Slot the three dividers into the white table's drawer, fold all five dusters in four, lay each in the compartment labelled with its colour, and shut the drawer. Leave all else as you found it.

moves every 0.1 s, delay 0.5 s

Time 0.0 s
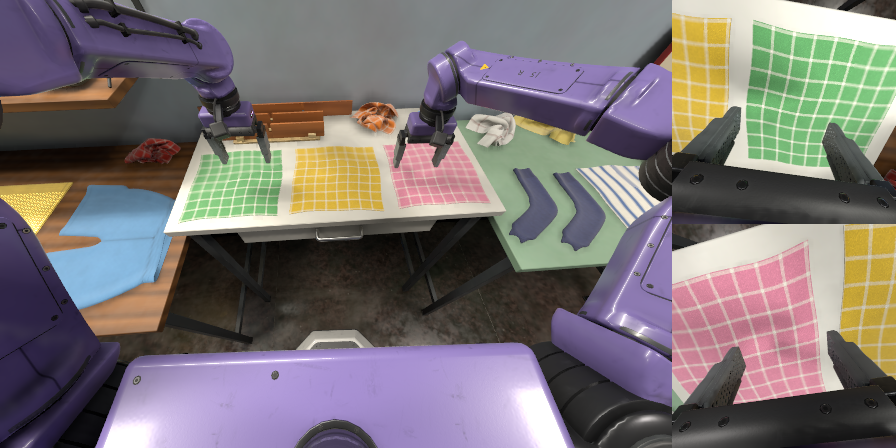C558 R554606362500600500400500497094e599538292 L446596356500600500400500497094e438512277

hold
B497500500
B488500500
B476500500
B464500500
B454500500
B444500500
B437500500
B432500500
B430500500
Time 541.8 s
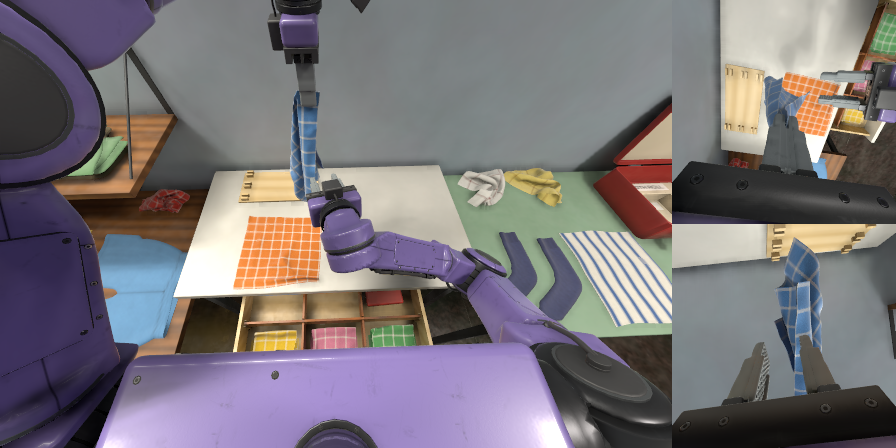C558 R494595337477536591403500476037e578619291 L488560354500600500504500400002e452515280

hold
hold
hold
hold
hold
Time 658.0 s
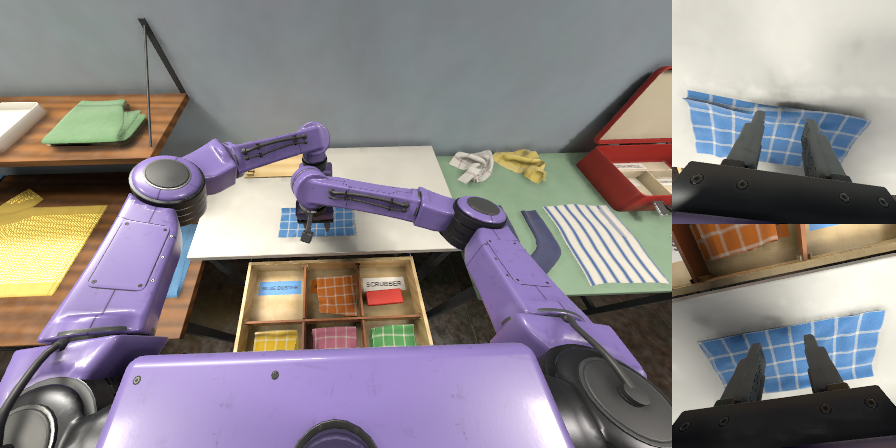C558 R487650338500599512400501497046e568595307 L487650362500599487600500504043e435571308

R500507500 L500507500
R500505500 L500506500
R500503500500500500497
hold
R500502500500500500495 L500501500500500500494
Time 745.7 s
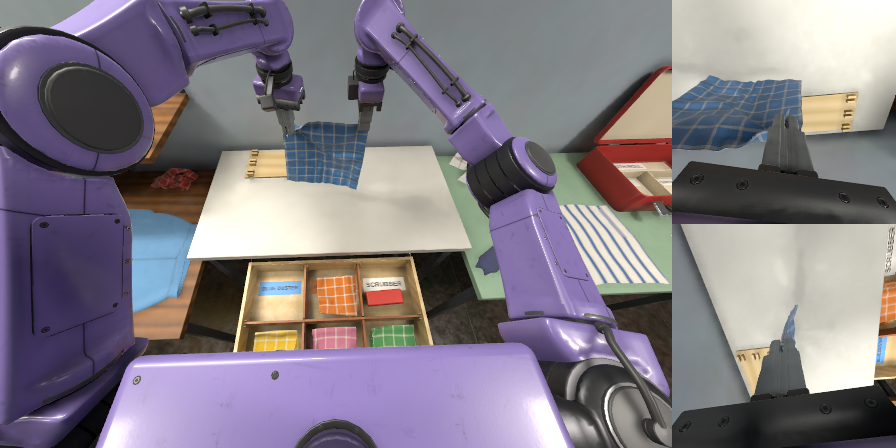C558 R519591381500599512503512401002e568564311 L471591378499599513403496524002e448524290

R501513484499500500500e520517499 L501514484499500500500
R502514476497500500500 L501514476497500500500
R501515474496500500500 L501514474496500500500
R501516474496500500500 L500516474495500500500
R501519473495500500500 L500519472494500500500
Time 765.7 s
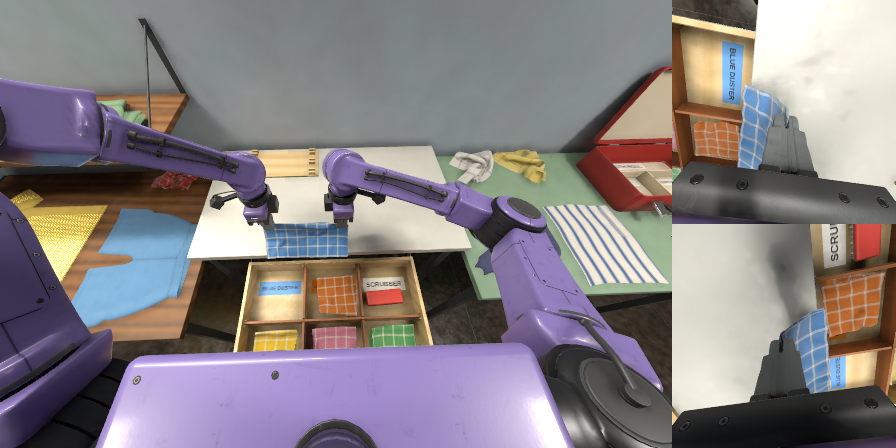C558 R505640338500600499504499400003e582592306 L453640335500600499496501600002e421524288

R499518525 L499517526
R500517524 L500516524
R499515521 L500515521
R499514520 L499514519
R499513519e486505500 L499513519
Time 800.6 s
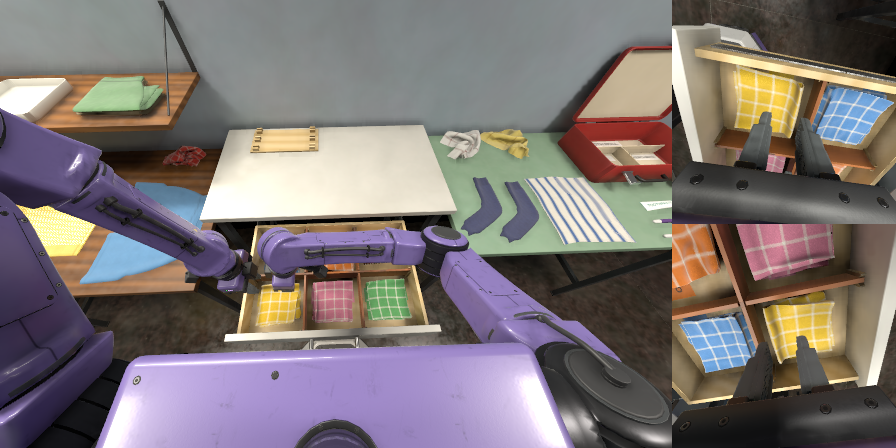C558 R467657297488599499503500400030e557610300 L444657296513599500496500600029e422521285

B466500500
B478500500
hold
hold
hold
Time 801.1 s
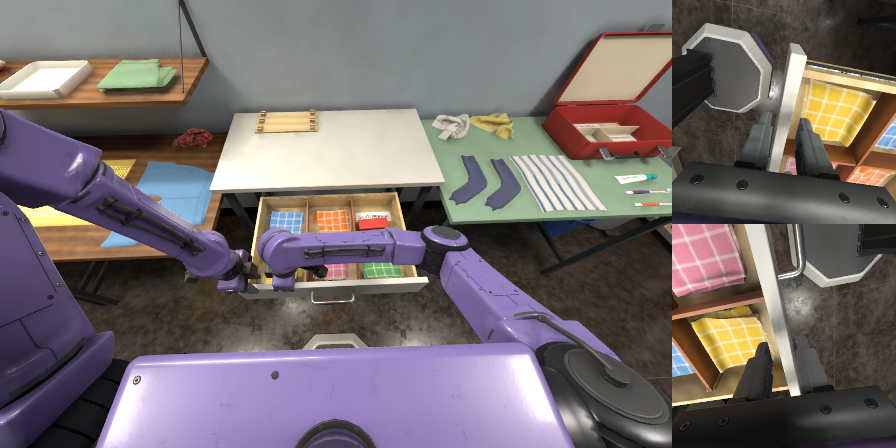C558 R467657298488599500503500400030e557610304 L444657297513599501496500600029e422521288

hold
hold
hold
hold
hold
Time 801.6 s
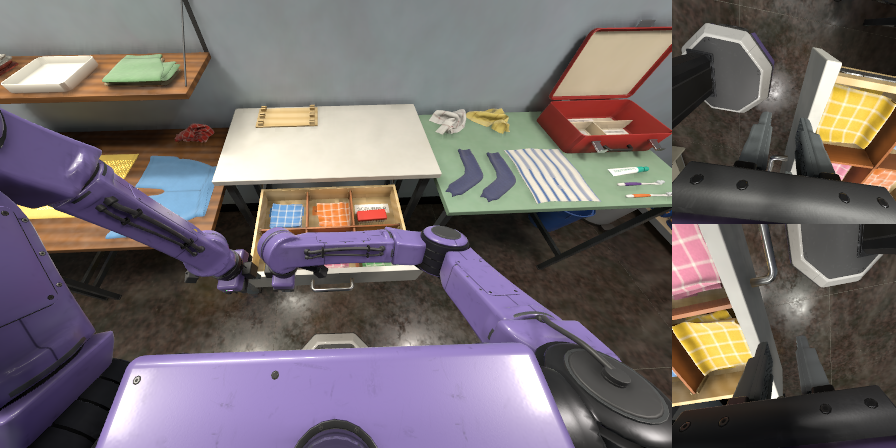C559 R467657297488599499503500400030e557610300 L444657296513599500496500600029e422521284

hold
hold
hold
R519500498503500499497
R539500497506500499500e535499501
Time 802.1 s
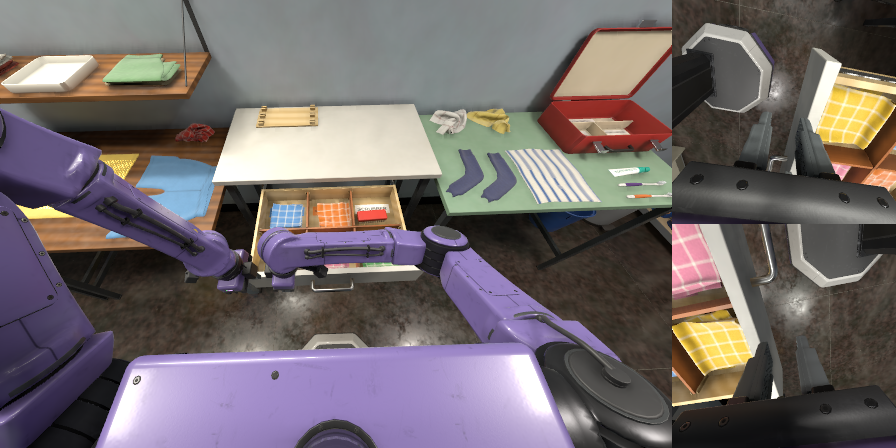C558 R467657297488599499503500400030e557610300 L444657296513599500496500600029e422521285

R556501496509500498496e550498500
R562502495510501498492e555498496
R562504496510501497500e555497493
R560506497510501497496e554497490
R558509499510500497500e552497486
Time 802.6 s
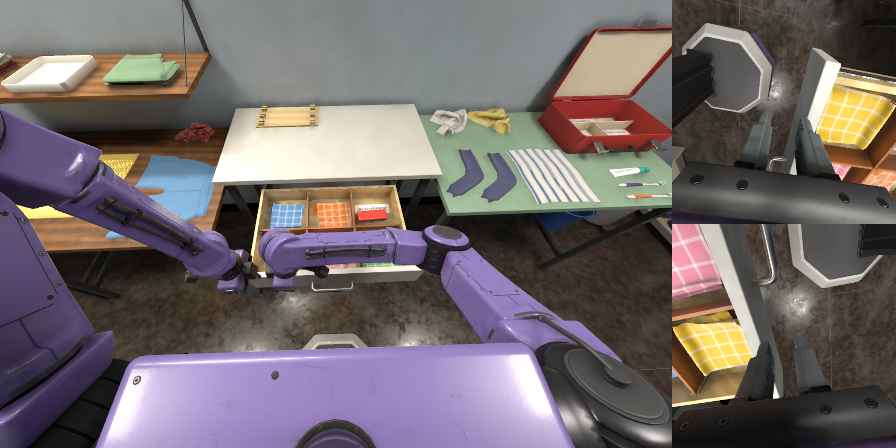C558 R471657297488599502504502400027e561609301 L444657296514599500496500600029e423521285

R556511500510500497497e551497483
R554514502510500497500e549497479
R552517504510501497497e546497477
R550521506510501497500e543497475
R547524507511501497500e540497474
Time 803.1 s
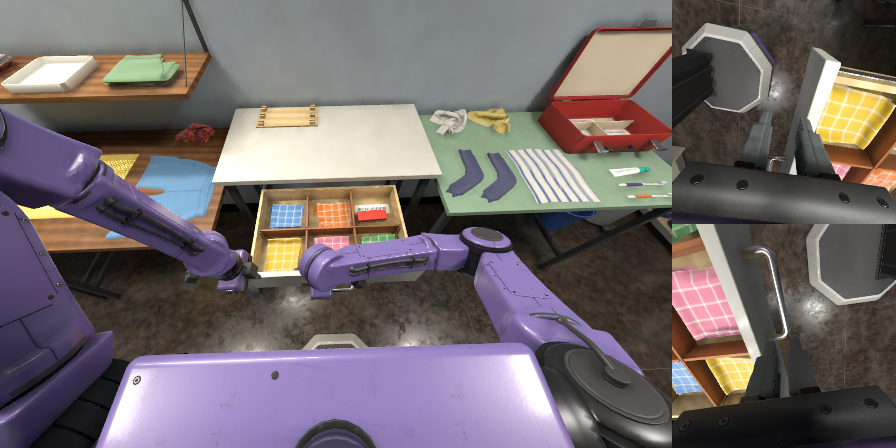C558 R494659296491598515503515401015e582609298 L444657296514599500496500600029e422521285

R544526509511500497500e537496474
R542528510510500497493e533495474
R541529511510500497500e530494475
R538529511510501497500e525495477
R528522508
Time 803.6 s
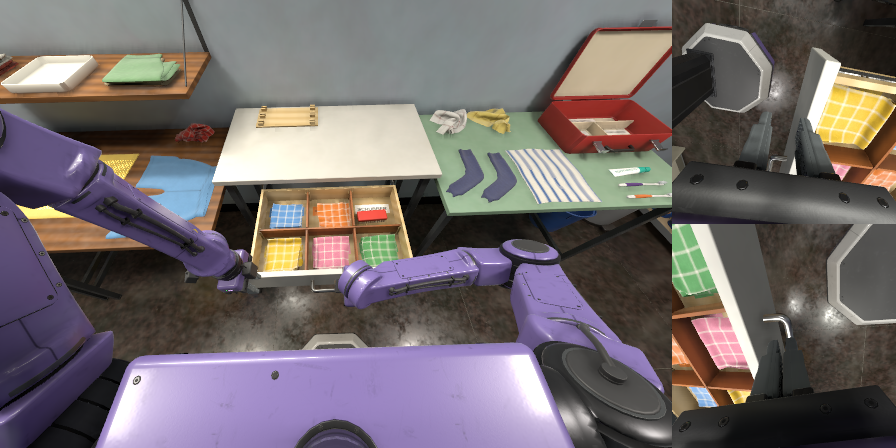C558 R512664297494596527503527404008e597608291 L444657296514599500496500600029e422521285

R516513505
R507505502
hold
hold
hold
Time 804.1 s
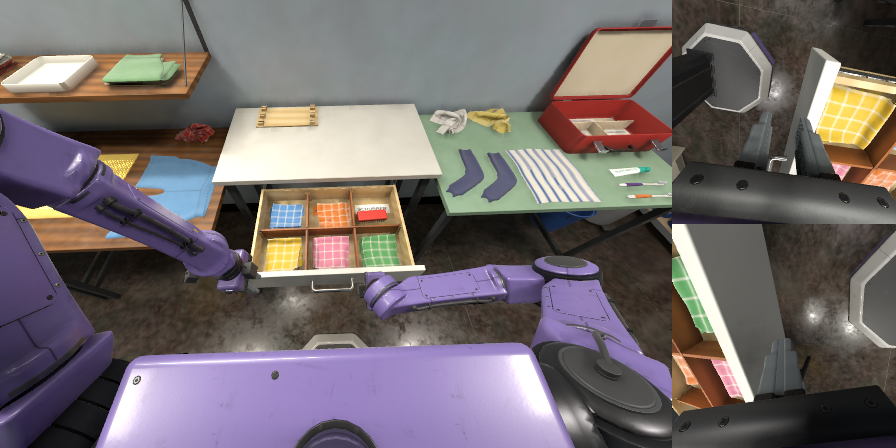C558 R529676301498591541504541409000e612606280 L444657296513599500496500600029e422521285

R500500504
R499500509
R499500513
R499499515
R499499515
R499499515501500500500
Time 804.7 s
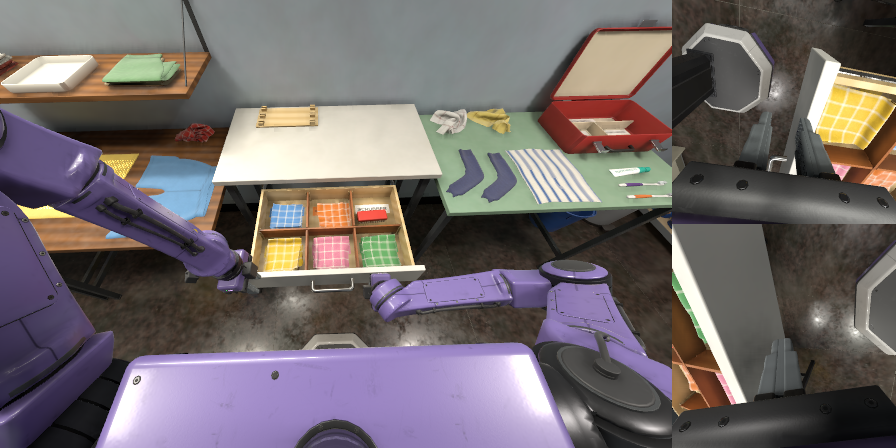C558 R531678302498591542504542409000e613605279 L444657296513599500496500600029e422521285

R499500520503500500500
R499500527505500500500
R498500534508500501500e497500504
R498500538511500501500e496502503
R498499540512500501500e495503503
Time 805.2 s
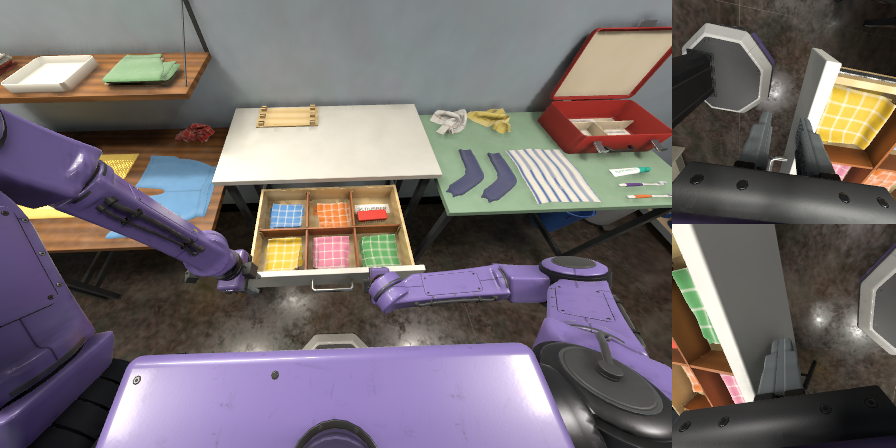C558 R531678307498591542504542409000e612604281 L444657296513599500496500600029e422521285

R498499540513500500500
R498499541513500500500
R498499541513500500500
R498499541513500501500
R498499541513500501500
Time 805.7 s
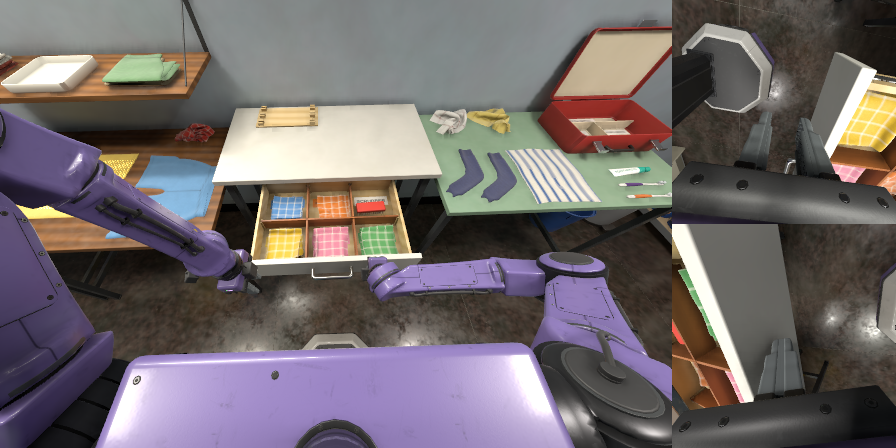C558 R530678317498587549504549413000e611604282 L444657296513599500496500600029e422521285

R498499541513500501500e492504505
R498499540512500500500
R498499540512500500500
R498499540512500500500
R498500540513500501500
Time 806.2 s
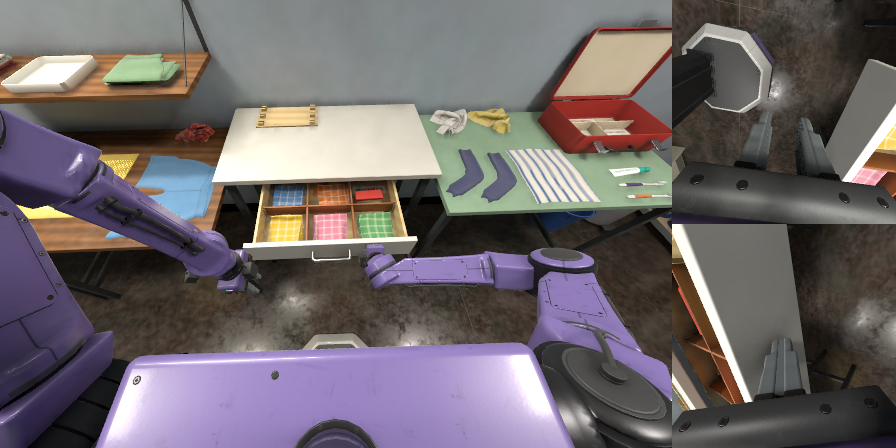C558 R529678335497576565503565424000e607604285 L444657296513599500496500600029e422521285

R497500540513500501500e481487523
R497500539512500501500e472471536
R498500540512500500500e463459544
R499500542512500500500e457458542
R500500543512500500500e452464536
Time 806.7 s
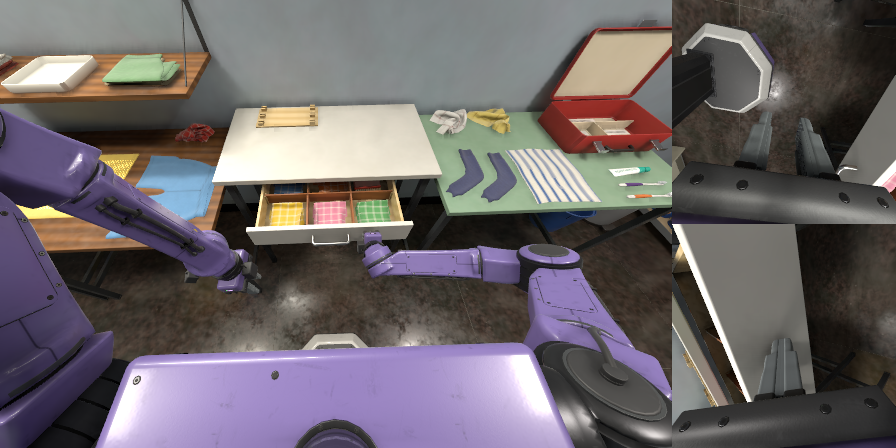C558 R529677349497566575503575434000e604605288 L444657296513599500496500600029e422521285

R500500542512500500500e453472528
R500499542511500500500e455480521
R500499541e458483516
R500499541e459484513
R499499541e460483510
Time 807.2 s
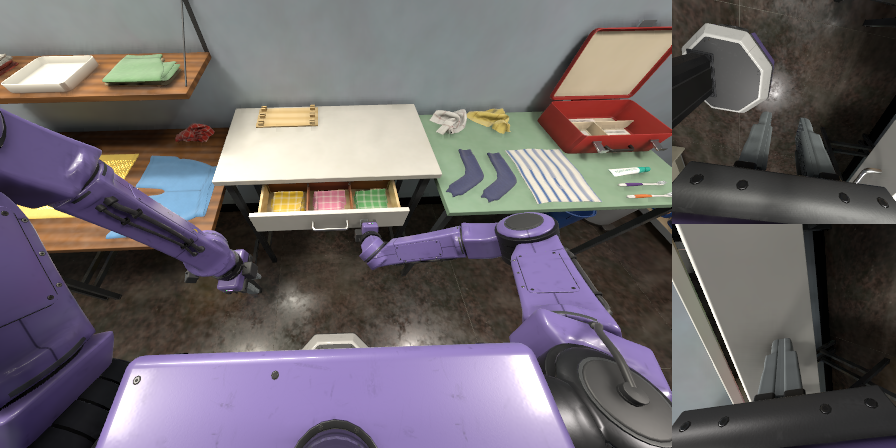C558 R528678366496551586502586449000e590594302 L444657296513599500496500600029e422521285

R499499541e460488508
R499499542e466495504
R499499541e473501501
R499499537e476505500
R498499532e477506499
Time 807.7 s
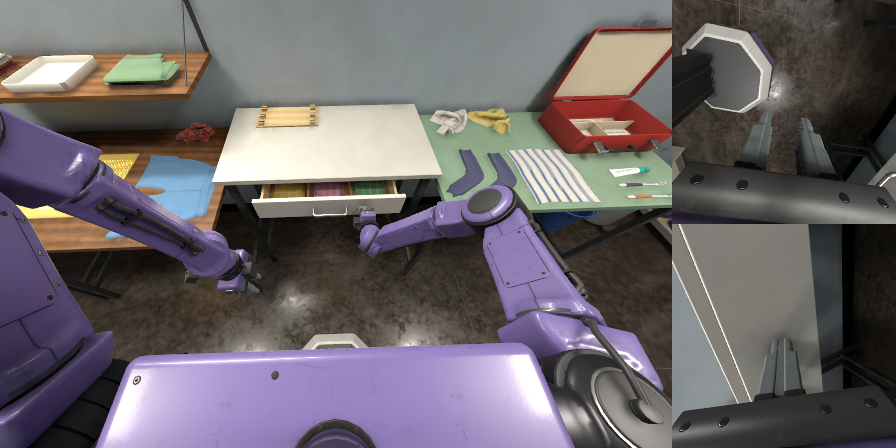C558 R527678380496543590502590457000e577588309 L444657296513599500496500600029e422521285

R498499527e481506498
R498499524e483509498
R498500520
R499500517
R499500514
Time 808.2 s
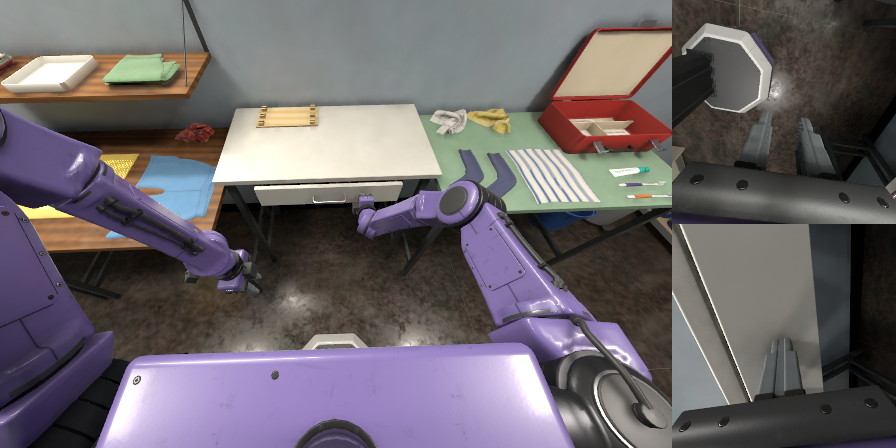C558 R527678396496543590502590457000e562586310 L444657296513599500496500600029e422521285

R499500511
hold
R500500504
hold
hold
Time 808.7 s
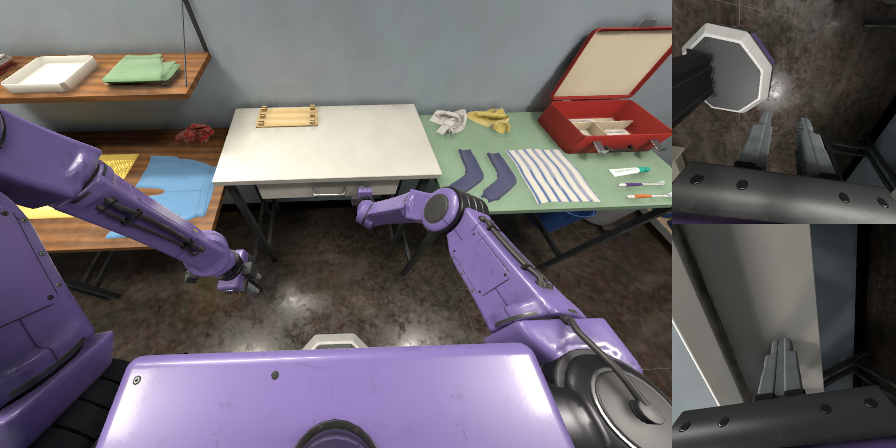C558 R526677404496543590502590457000e557589309 L444657296513599500496500600029e422521285

hold
R500500503
R500500504
R499500505
hold
hold
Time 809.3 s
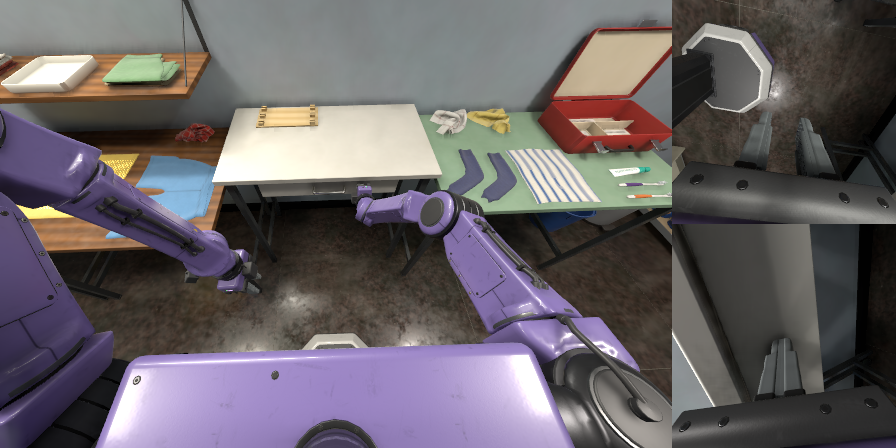C558 R526677406496543590502590457000e556590309 L444657296513599500496500600029e422521285

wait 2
R500500492
R501500479
R502500467
R502498459
R502497457
R503497456500500500519 L500500499500500500513
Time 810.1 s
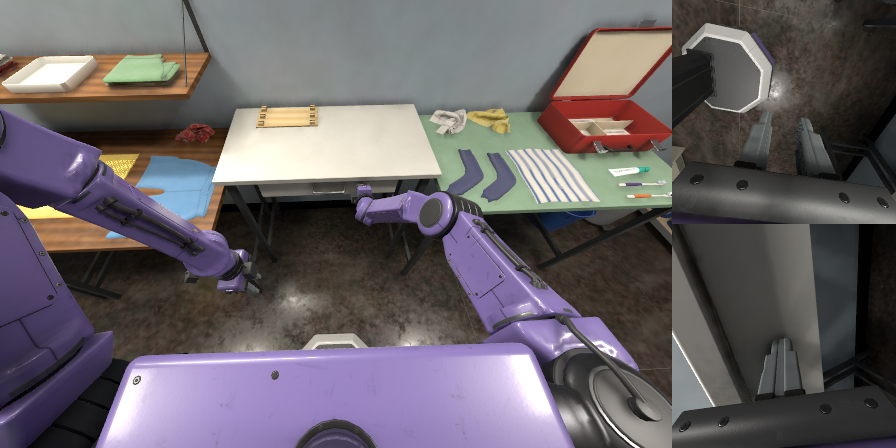C558 R526677406496543590502590457000e556591309 L444657297513599500496500600029e422521285

R506495454497500500500 L500500500
R509491451495500500535 L500500500500500500524
R513487448492500500500
R514485445491500500519 L500499500500500500513
R516484445491500500500
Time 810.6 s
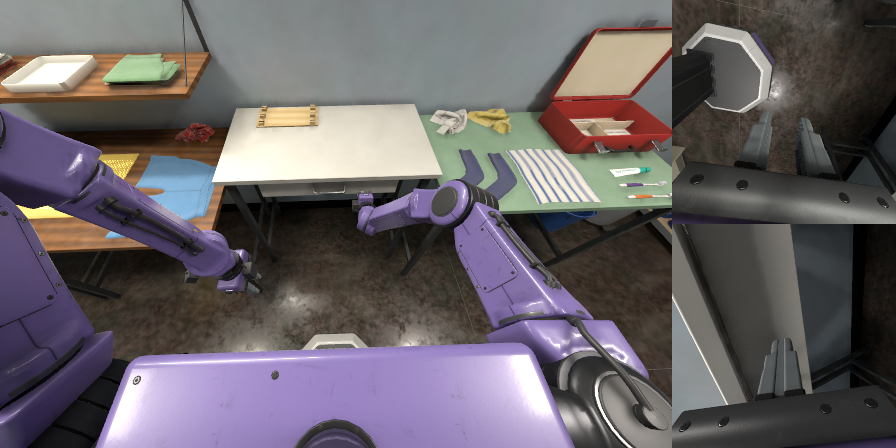C558 R527677393496543590502590458000e561583311 L444657296513599500496500600029e422521285

R516484445490501500519 L500500500500500500513
R515485446490500499500e519466495
R515485445490500499518e516468494 L500500500500500500513
R515485445490500499500e516470493
R515485447491501500500
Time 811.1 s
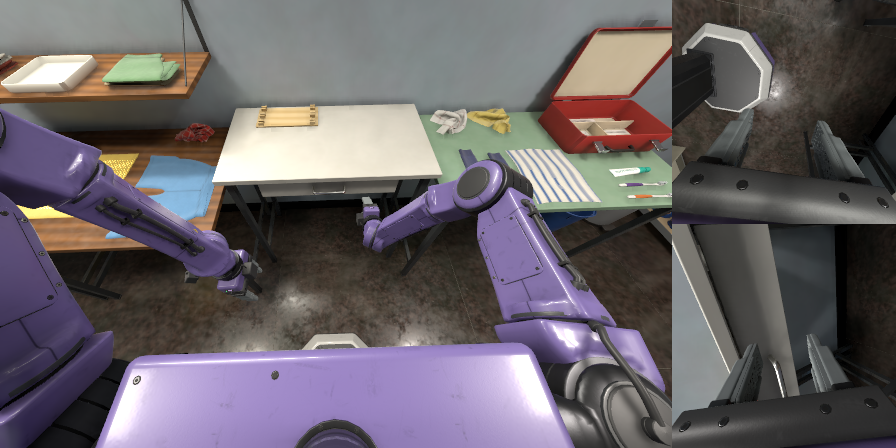C558 R531673374496550587502587450057e570570311 L444657296514599500496500600068e422521285

R511488461493500500500
hold
hold
R501500497
hold
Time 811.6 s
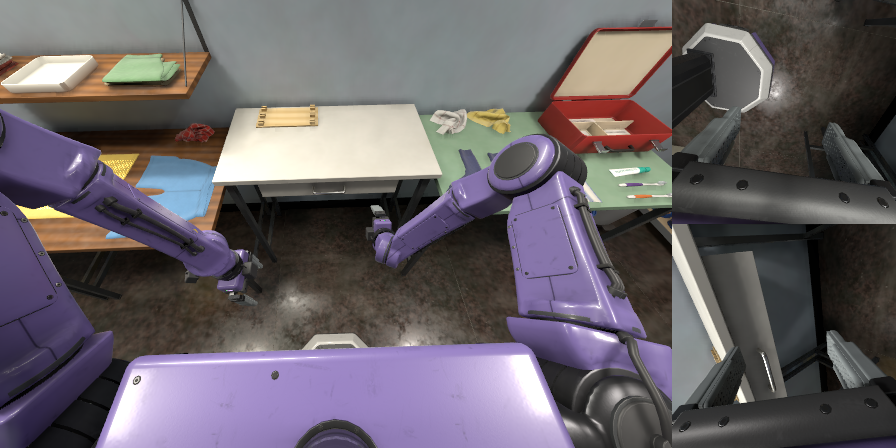C558 R536668355496560580503580441094e576560309 L444657296514599500496501600094e422521285

hold
hold
hold
hold
hold
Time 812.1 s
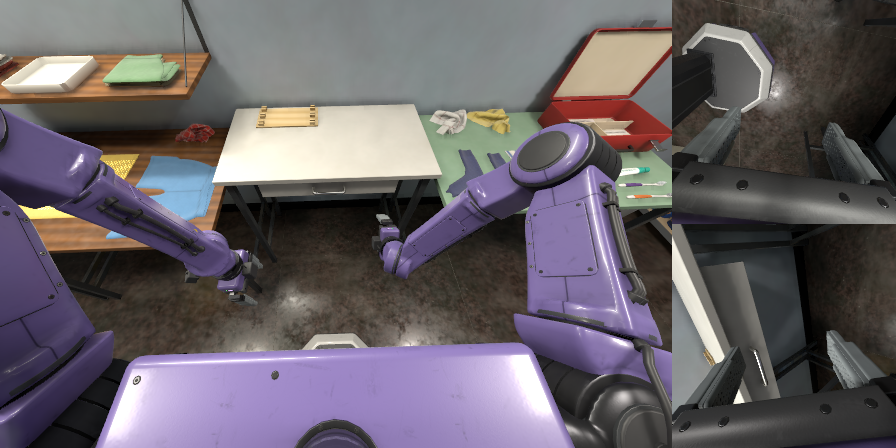C558 R539665345496564577503577436094e580556308 L444657296514599500496501600094e422521285

hold
hold
hold
hold
hold
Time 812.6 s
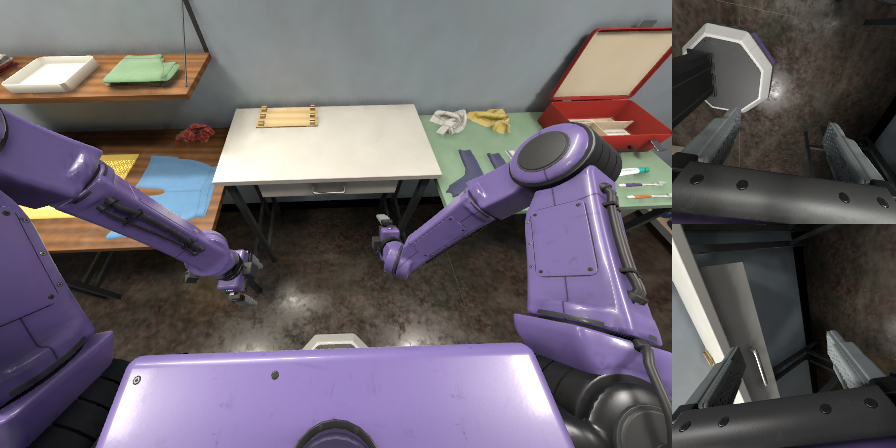C558 R539665345496564576503577436094e580556308 L444657296514599500497500600094e422521285

hold
hold
hold
hold
hold
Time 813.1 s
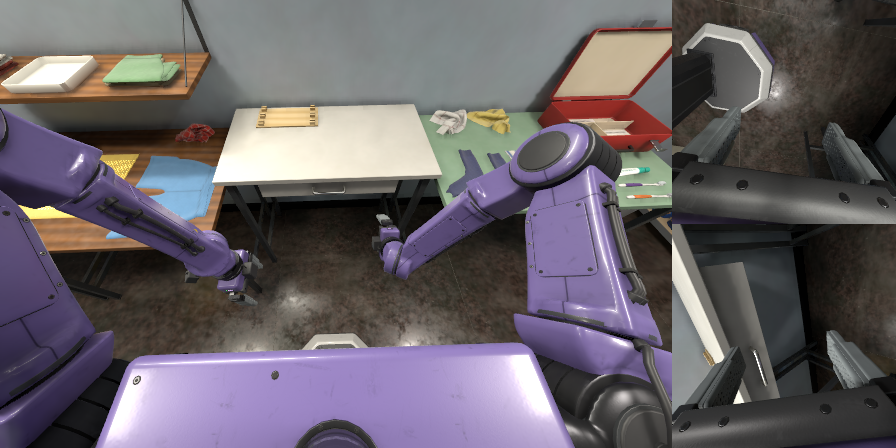C558 R539665345496564576503577436094e580556308 L444657296514599500497501600094e422521285

done
